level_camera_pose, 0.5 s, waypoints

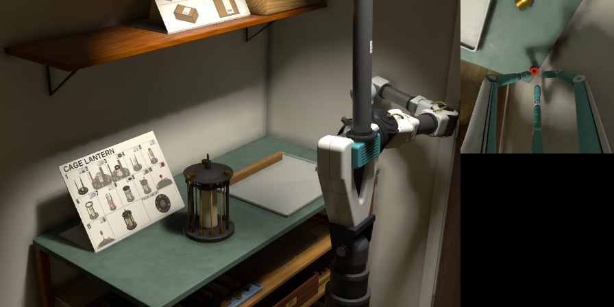R 570 1046 2514, 19 96 21, 61 -29 74, 31, tips 0 -22 200, 19 11 200, -18 11 200. Base. Camera 1108, 0 38 92, 100 0 0
R642761879519596521561471574031t500500500i500500500m500500500 B500500500

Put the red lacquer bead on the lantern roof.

R643773879517596520561474575031i500499500
